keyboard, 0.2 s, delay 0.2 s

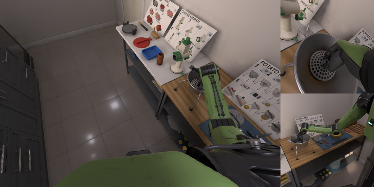R 411 632 471, 1 100 -2, 78 1 63, 13, tips 16 29 124, 24 57 125, 7 58 124, -10 43 55. Base. Camera 1633, 0 85 52, 100 0 0

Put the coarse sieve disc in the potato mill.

> f5 x13
